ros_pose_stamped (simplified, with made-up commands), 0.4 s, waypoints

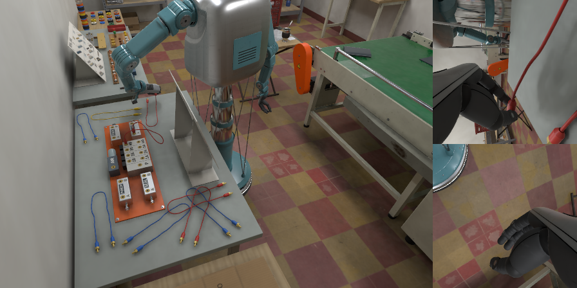R -21 -416 604, -68 -22 -70, 73 -11 -67, 25, tips 15 27 124, 21 67 125, 4 67 126. L 292 280 860, 58 -41 -71, 49 87 -10, 3, tips 14 -32 124, 16 -57 126, 7 -43 69. Base. Camera -1094 948 1795, 57 -48 -67, -63 -78 2
right_pose: {position: {x: -0.0212, y: -0.4158, z: 0.6039}, orientation: {x: -0.659, y: -0.645, z: 0.347, w: 0.172}}
right_gripper: {position: 0.0250}
right_thumb: {thumb_x: 0.0151, thumb_y: 0.0268, thumb_z: 0.1241}
right_index: {index_x: 0.0211, index_y: 0.0665, index_z: 0.1252}
right_middle: {middle_x: 0.0042, middle_y: 0.0672, middle_z: 0.1256}
left_pose: {position: {x: 0.2915, y: 0.2797, z: 0.8598}, orientation: {x: 0.218, y: 0.898, z: -0.140, w: 0.356}}
left_gripper: {position: 0.0026}
left_thumb: {thumb_x: 0.0139, thumb_y: -0.0325, thumb_z: 0.1241}
left_index: {index_x: 0.0163, index_y: -0.0567, index_z: 0.1256}
left_middle: {middle_x: 0.0068, middle_y: -0.0434, middle_z: 0.0689}
base: {forward: 0.0000, left: 0.0000, turn_left: 0.000}

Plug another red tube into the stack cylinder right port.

right_pose: {position: {x: -0.0211, y: -0.4158, z: 0.6039}, orientation: {x: -0.659, y: -0.645, z: 0.347, w: 0.172}}
right_gripper: {position: 0.0253}
right_thumb: {thumb_x: 0.0152, thumb_y: 0.0267, thumb_z: 0.1242}
right_index: {index_x: 0.0210, index_y: 0.0667, index_z: 0.1253}
right_middle: {middle_x: 0.0042, middle_y: 0.0674, middle_z: 0.1250}
left_pose: {position: {x: 0.2922, y: 0.2791, z: 0.8729}, orientation: {x: 0.218, y: 0.897, z: -0.143, w: 0.357}}
left_gripper: {position: 0.0005}
left_thumb: {thumb_x: 0.0150, thumb_y: -0.0399, thumb_z: 0.1221}
left_index: {index_x: 0.0172, index_y: -0.0499, index_z: 0.1234}
left_middle: {middle_x: 0.0068, middle_y: -0.0434, middle_z: 0.0659}
